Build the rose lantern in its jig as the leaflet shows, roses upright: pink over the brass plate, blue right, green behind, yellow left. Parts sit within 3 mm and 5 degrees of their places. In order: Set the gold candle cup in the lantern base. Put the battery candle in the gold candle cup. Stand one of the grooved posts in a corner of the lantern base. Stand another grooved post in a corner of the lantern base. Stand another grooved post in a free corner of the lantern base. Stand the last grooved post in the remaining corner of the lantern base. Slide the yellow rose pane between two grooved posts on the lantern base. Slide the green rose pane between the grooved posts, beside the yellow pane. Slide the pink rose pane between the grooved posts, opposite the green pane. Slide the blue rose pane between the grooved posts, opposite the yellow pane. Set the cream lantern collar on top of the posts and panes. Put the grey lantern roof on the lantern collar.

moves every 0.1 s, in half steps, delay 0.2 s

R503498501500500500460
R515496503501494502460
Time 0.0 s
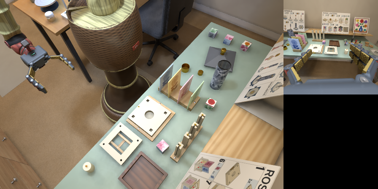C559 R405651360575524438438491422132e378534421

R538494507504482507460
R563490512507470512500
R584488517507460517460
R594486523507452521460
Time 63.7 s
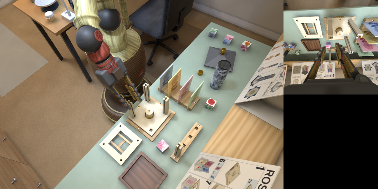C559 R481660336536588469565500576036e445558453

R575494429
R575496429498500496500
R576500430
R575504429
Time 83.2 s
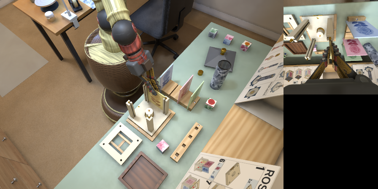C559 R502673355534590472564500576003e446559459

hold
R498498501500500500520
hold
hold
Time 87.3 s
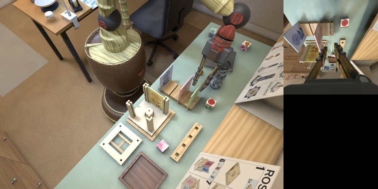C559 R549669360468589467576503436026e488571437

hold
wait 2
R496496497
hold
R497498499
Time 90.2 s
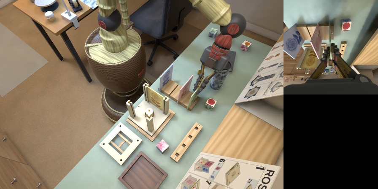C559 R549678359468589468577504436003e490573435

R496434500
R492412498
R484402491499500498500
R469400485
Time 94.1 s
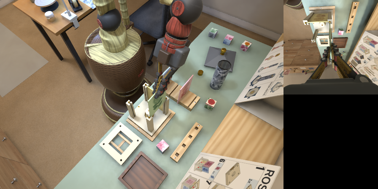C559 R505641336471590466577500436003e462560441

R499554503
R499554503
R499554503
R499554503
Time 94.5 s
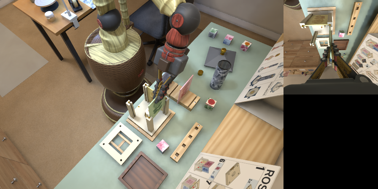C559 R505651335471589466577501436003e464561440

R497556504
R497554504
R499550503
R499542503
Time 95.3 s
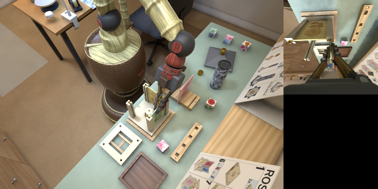C559 R505674336471589466577500436003e467566434

R499498503502500499520
hold
hold
hold
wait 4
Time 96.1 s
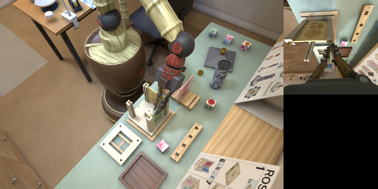C559 R505674336471589466577500436003e468566434

hold
R498496501
hold
hold
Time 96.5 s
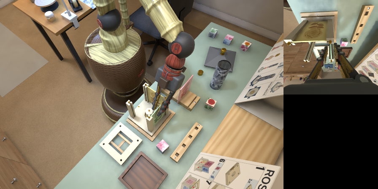C559 R505674336471590466577500436026e468566434

R498476501
R500454504
R512436514
R527432529
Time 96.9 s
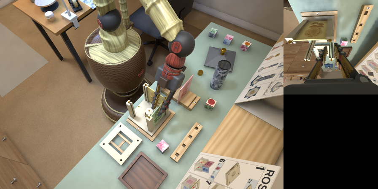C559 R505670336471590466577500436026e466565436

R547446545501500502500
R560470561
R568490568
R569500570501500502500
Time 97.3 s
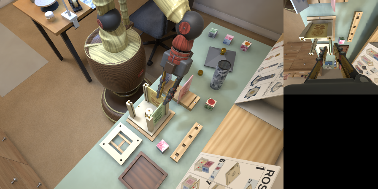C559 R514660345471590466577501436026e467563441

R569508570503500501500
R568516568503502501500
R562522562503502501500
R556528554
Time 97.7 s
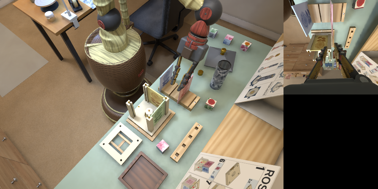C559 R527660358470589467577502436026e471563443

R536532538
R517530520
R504516507502500499500
R498504501
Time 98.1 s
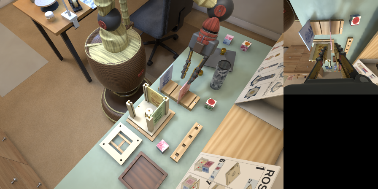C559 R538667368469589467576503435026e477565444

hold
hold
hold
hold
R496498497
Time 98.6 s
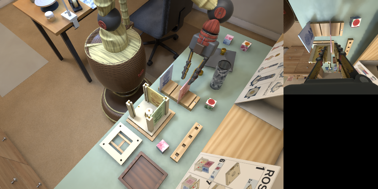C559 R538669369469589468576503436026e478566444

hold
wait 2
R497516499500500500489
R497534499
R497540499
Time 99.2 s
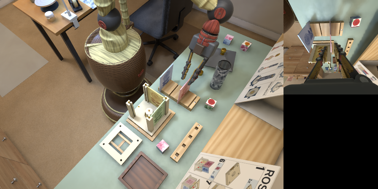C559 R538669368469589468576503436026e478566444

R498532501502500499500
R496518502
hold
hold
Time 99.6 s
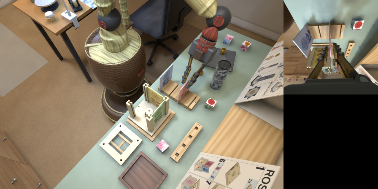C559 R538677368469590468576504436015e481568442

hold
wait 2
R498496501500500500485
hold
hold
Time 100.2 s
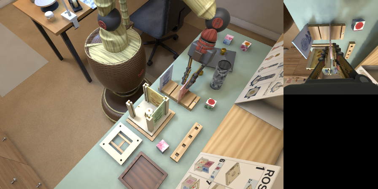C559 R538677368469590469576504436015e481568442

R497498499
hold
hold
hold
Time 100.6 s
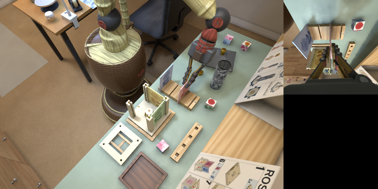C559 R538677368469590469576504436005e481568442

hold
R497484499
R497462499
R496434500
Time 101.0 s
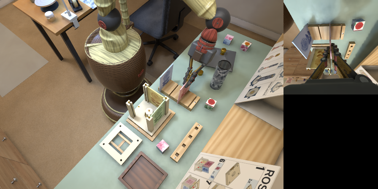C559 R538677368469590469576504436003e481568442

R493410499
R487394498
R479392495499500498500
R466396491
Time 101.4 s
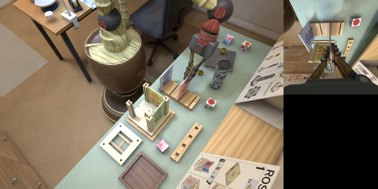C559 R538665368469590468577504436003e477565444

R448404487
R434416483498502501500
R421428479
R408444476498500501500
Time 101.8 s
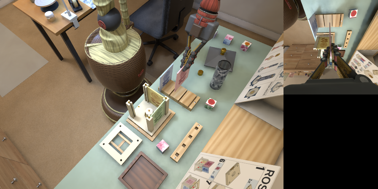C559 R531643366471590468577502436003e468560449

R401458475
R397474476498500501500
R396486474497500499500
R397500473
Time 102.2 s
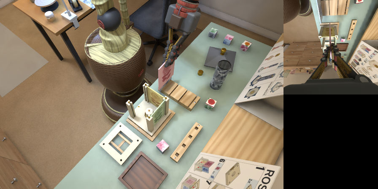C559 R512631361471590467577502436003e456556455

R403510474
R422522480
R451528489
R478524496
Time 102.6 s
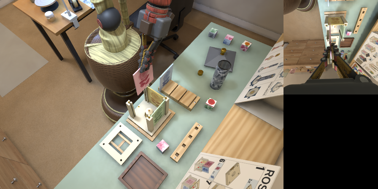C559 R488632355472590467577500436003e447555462

R493512499
hold
hold
hold
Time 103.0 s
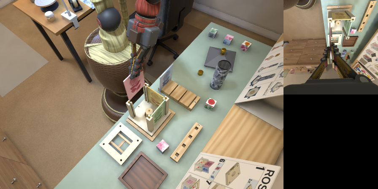C559 R484636353471590466577501436003e446556462

hold
R499498503
hold
R499496503
R499496503
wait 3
R498502501
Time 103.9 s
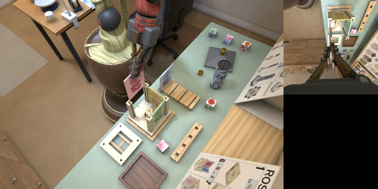C559 R484636354471590466577501436003e446556462

R498506501
R498508501
R498508501
R498508501
R498508501
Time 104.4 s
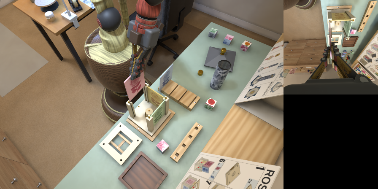C559 R484638354471590466577501436003e446556462

R499510503
hold
R496500502
hold
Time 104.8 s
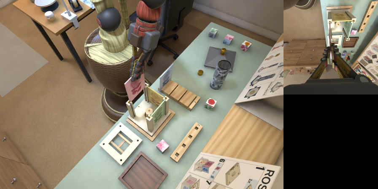C559 R484640353471590466577501436003e447556461

hold
R499516503
R501536502
R498548501
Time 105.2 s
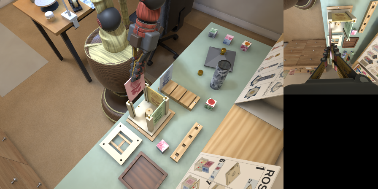C559 R484641354471590466577500436003e447556462

R498550501
R496556502
R498556501
R498556501
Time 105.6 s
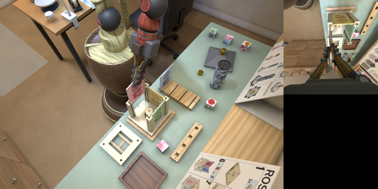C559 R484651353471590467577501436003e448557459

R499554503
R499554503
R499552503
R498542501
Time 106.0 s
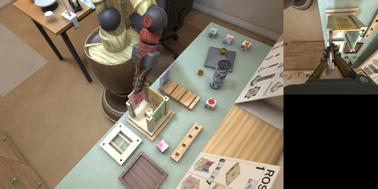C559 R484665353471590467577501436003e451559455

R498528501
R499512503499500498500
hold
hold
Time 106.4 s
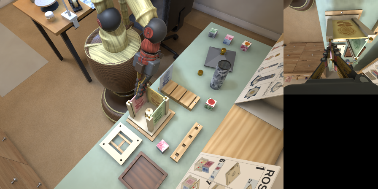C559 R484673353471590466577501436003e453560452

R498498501
R498498501500500500520
hold
hold
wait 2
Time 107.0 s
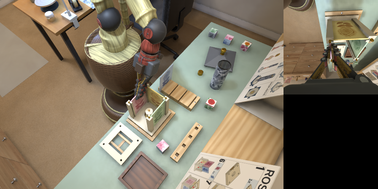C559 R484674353472590466577500436003e453561452

hold
hold
hold
hold
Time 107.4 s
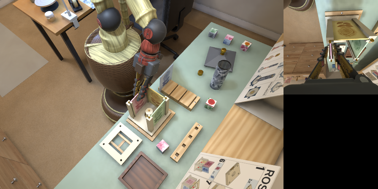C559 R484674353472590466577500436023e453561452

hold
R498476501
R499454503
R512436514500500500500
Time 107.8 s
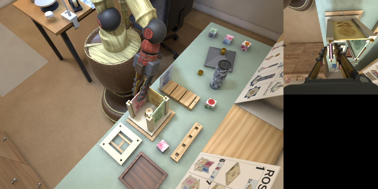C559 R484674353472590466577500436026e453561452

R527432529
R547448545501500502500
R561472560
R568492568504500503500
